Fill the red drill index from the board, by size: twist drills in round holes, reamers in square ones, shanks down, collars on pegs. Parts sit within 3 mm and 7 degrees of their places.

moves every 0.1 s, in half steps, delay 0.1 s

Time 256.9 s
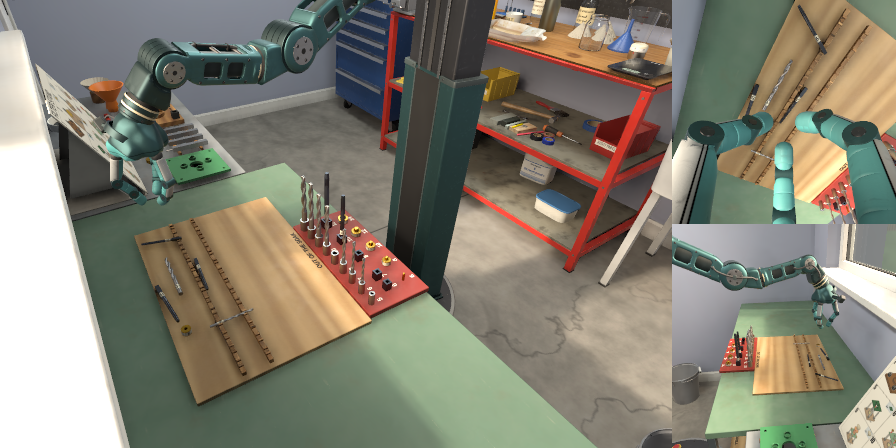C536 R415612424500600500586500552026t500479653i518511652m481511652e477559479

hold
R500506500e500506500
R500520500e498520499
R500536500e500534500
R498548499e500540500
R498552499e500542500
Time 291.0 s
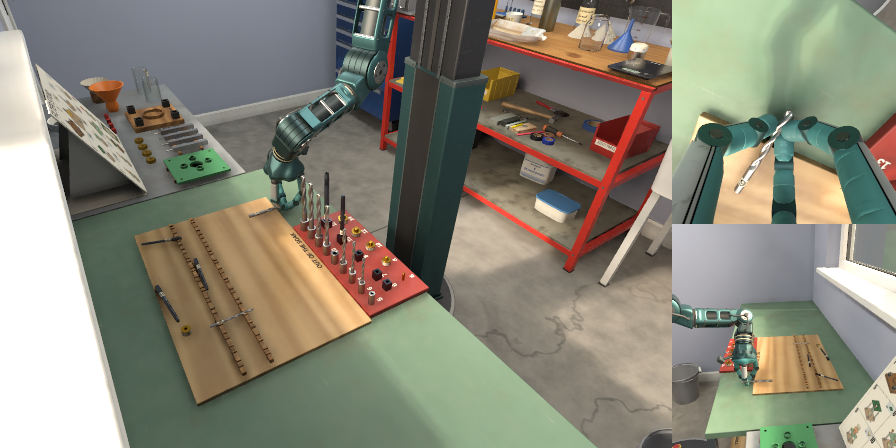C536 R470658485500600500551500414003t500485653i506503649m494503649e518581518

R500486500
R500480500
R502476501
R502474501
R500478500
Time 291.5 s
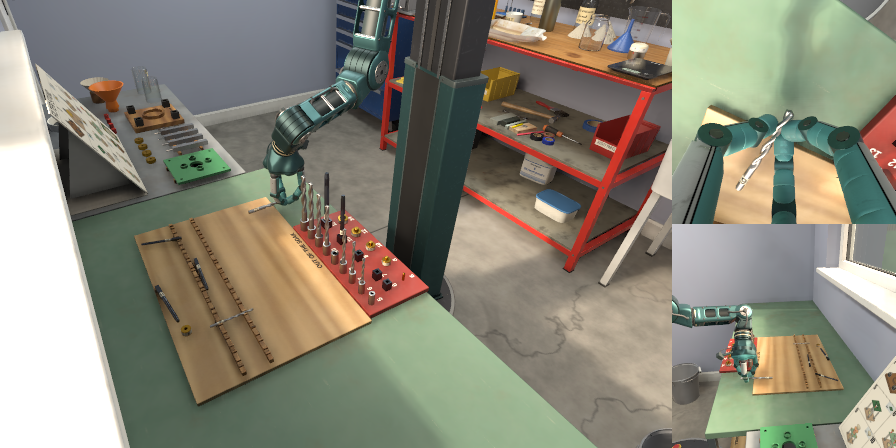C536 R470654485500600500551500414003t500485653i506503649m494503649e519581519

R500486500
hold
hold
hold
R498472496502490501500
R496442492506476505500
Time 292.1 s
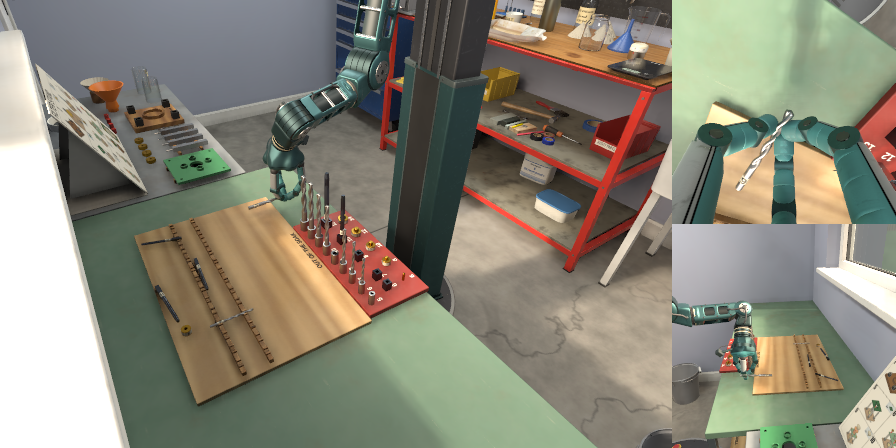C536 R470651485500600500551500414003t500485653i506503649m494503649e519581520

R497428485514448511500
R498432478523422516500
R494440472534408522500
R491446470540404527500
R490446464546404532500
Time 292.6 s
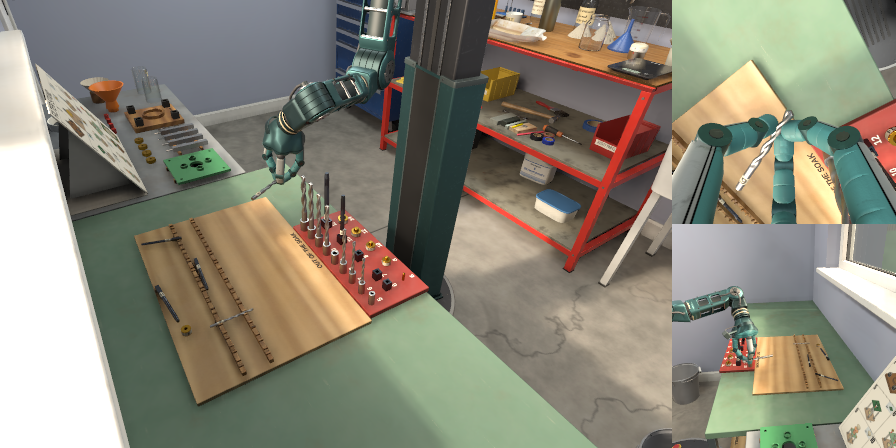C536 R468635480485598513586520454003t500485653i506503649m494503649e524582522

R491444460548408536500
R498444452551412541500
R505442443552416547500
R517444434552420550500
R531448427553420553500
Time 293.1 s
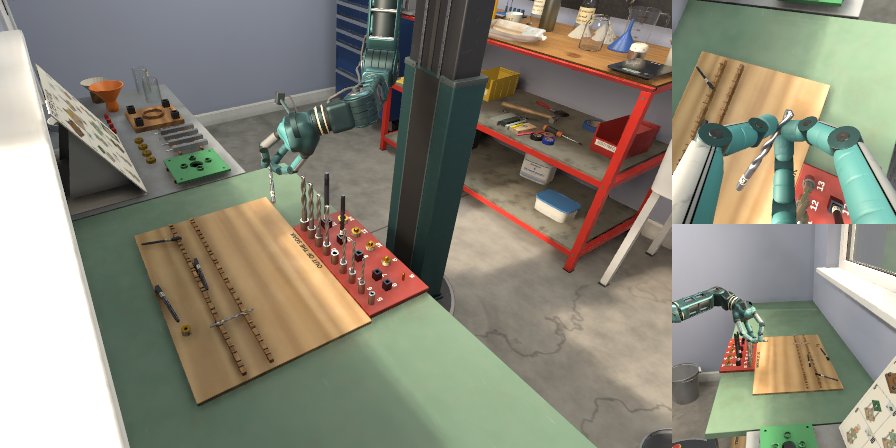C536 R466619468436574522574550545003t500485653i506503649m494503649e529583528

R550456419550422556500
R567464413549422557500
R587476414548424559500
R602490421545426559500
R611510433540430558500
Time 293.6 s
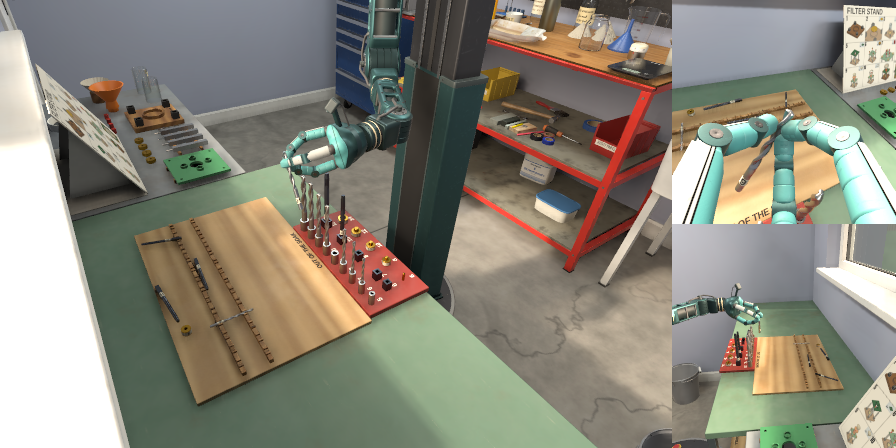C536 R480606445404526486495534594003t500485653i506503649m494503649e529583534

R608532446534438550500
R569566468522462530500
R524590489508486512500
R503582497
R500558500500498497500
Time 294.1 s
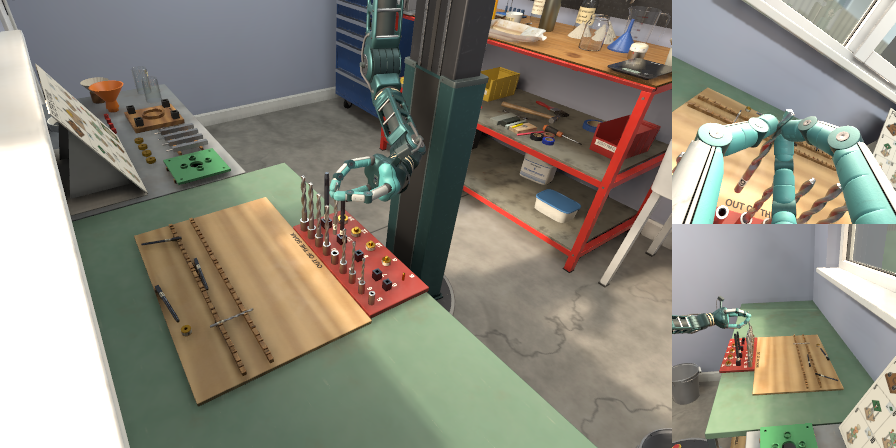C536 R502617433414499449449499586003t500485653i506503649m494503649e529583532

R500530500
hold
R499500502
hold
hold
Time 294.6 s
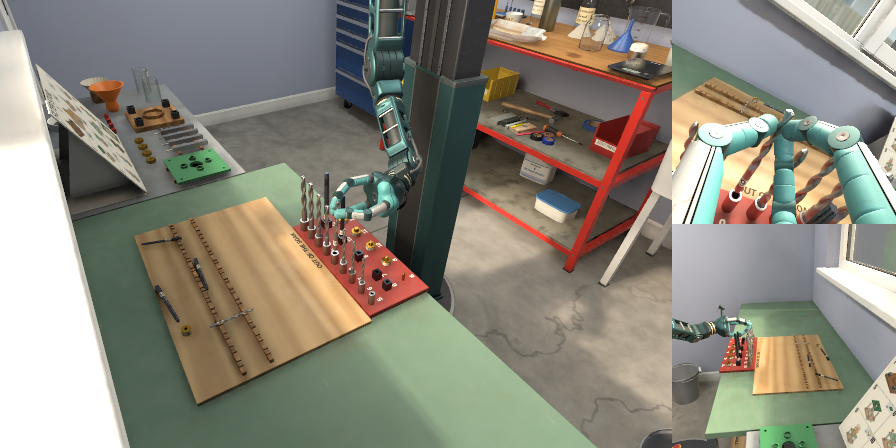C536 R502625433415500448448500585003t500485653i506503649m494503649e531583527

R500504500
R499508502499500502500
R499510502
R499510502
R500510500
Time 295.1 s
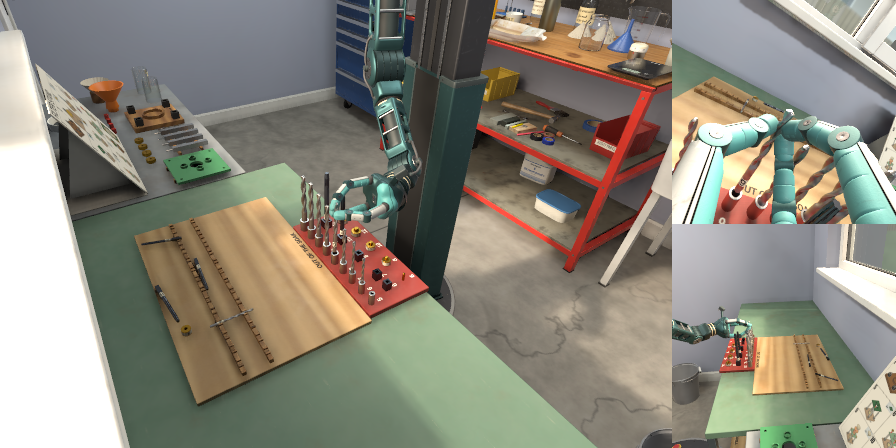C536 R502626433415499448448500585003t500485653i506503649m494503649e531583526

R500510500
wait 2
R500500500
hold
R500502500
R500506500
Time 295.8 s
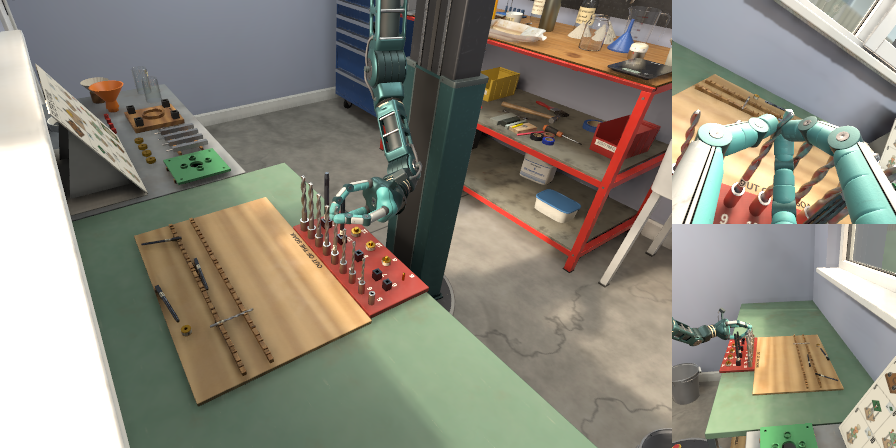C536 R502628433415499448448500585003t500485653i506503649m494503649e531582524

R500510500
R500510500
R500510500
R500512500
R500512500
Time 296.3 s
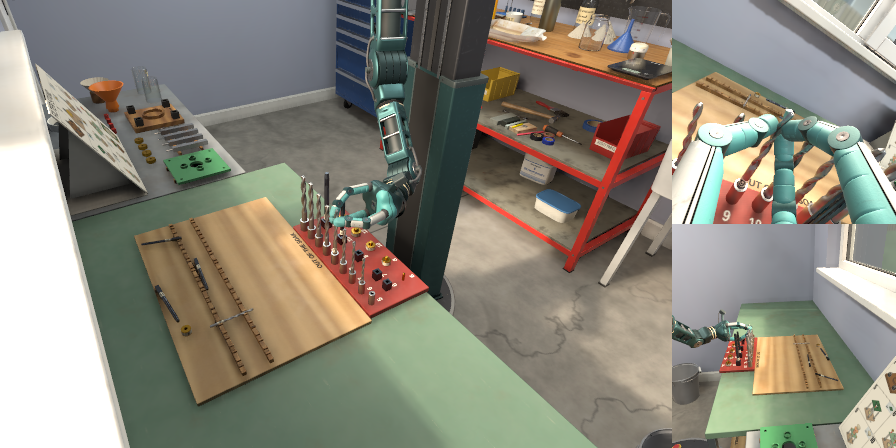C536 R502631433415499448448500585003t500485653i506503649m494503649e532582521

R500512500
R500510500
R500510500
R500510500
hold
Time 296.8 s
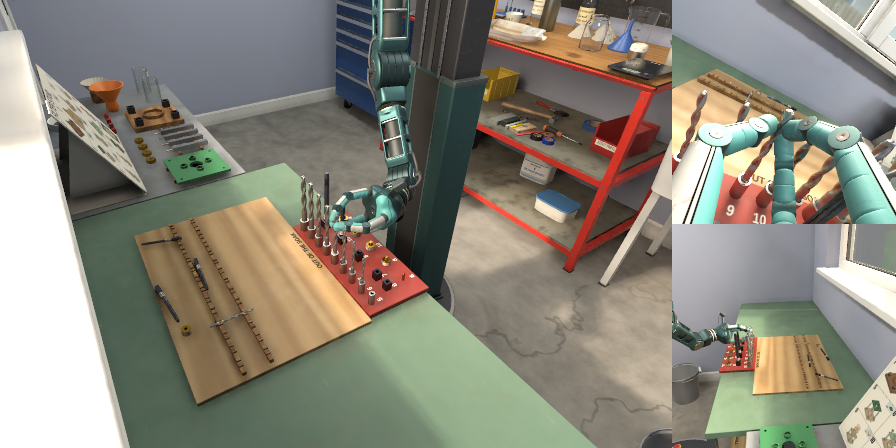C536 R502634433415499448448500585003t500485653i506503649m494503649e533581517

R500504500
hold
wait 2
Rt500524487i482489486m520489485
Rt500514493i492496495m509495494
Rt500502498i505503502m495503501
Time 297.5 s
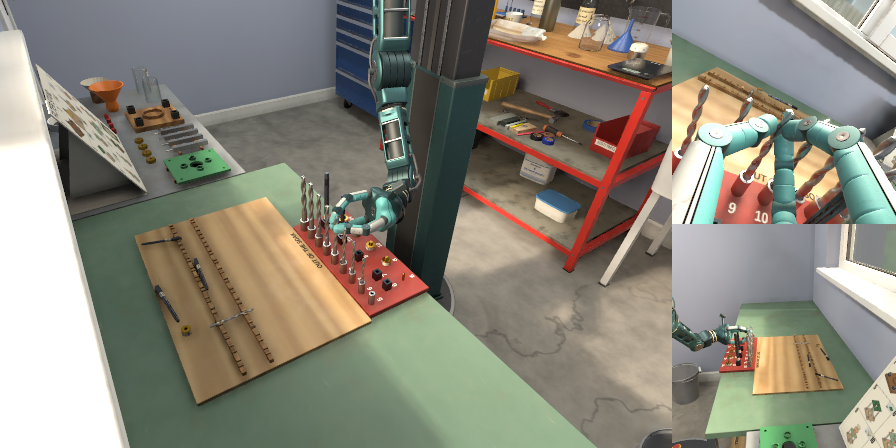C536 R502635433415499448448500585003t500484653i506503649m494503649e533581515

Rt500497499i510506503m490506503
Ri511506504m489506503
Rt500498499i510506503m490506503
Rt500499500i504502501m496502501
Rm499500500
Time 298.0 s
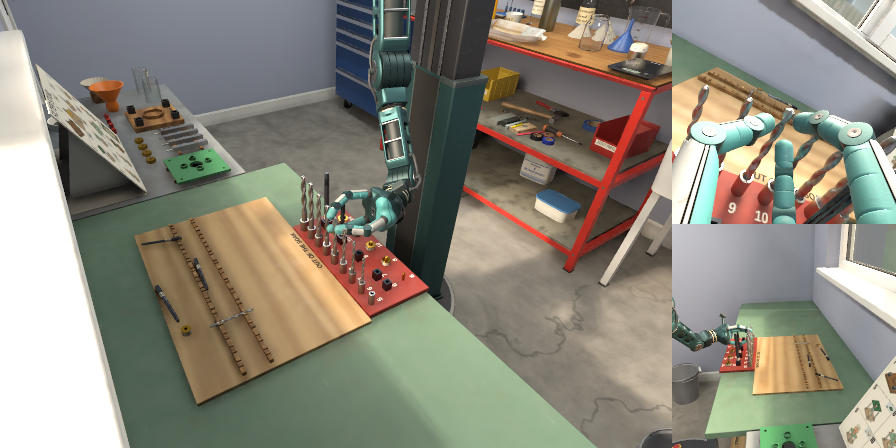C536 R502635433415499448448500585023t500481652i517510653m483510653e533581515

Ri498499500m502499500
Rt500501500
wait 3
R526494506
R549480509498502499500
R547448496488518493500
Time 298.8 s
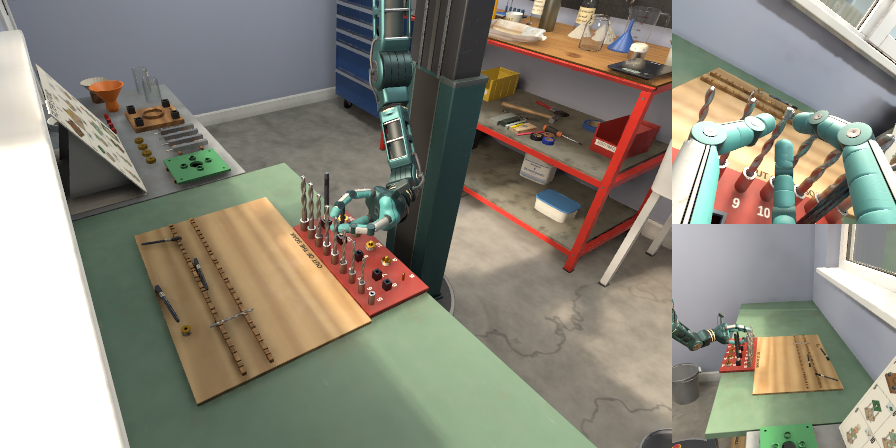C536 R505634433414500448448500586020t500482652i516509653m484509653e534581516

R526416477475538483500
R504390457466558465500
R490382451466570450500
R498388452473572432500
R518402455481566418500
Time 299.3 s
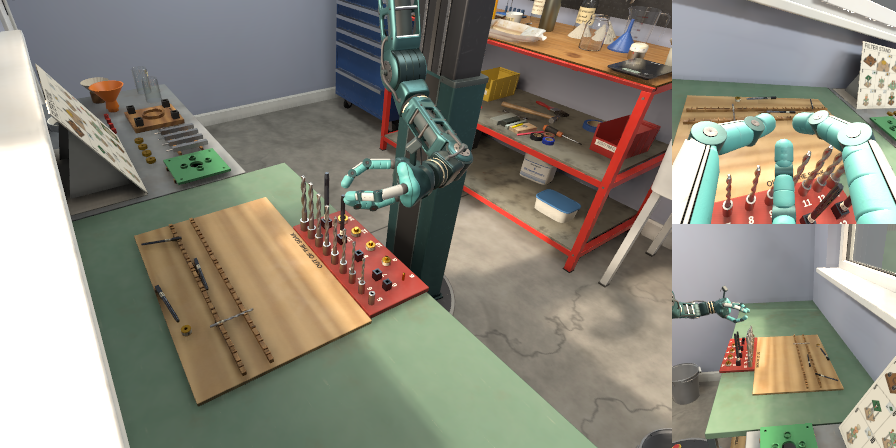C536 R509609427403520489496531595020t500482652i516509653m484509653e540579508

R549412449492546408500
R575418442498524403500
R590418442500504410500
R595416446501490419500
R593414452499478428500
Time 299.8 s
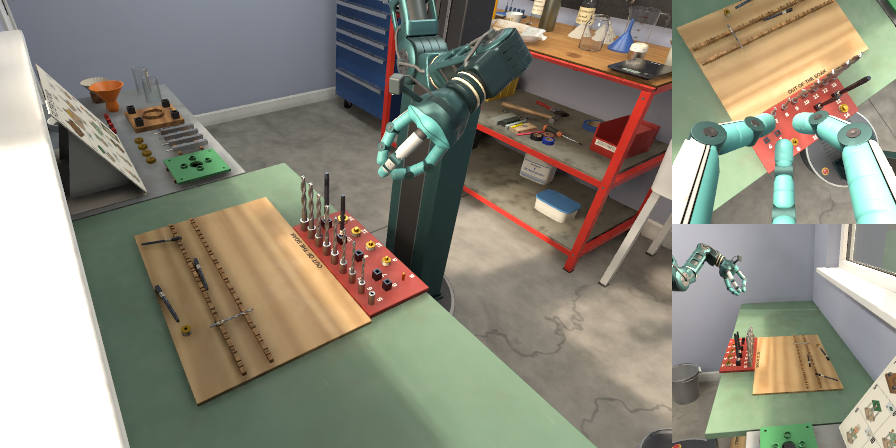C536 R527588413448585511543515589020t500482652i516509653m484509653e545566484

R591410458497470436500
R586416469496462445500
R576434479495458452500
R553480489496468466500
R528522497498480483500
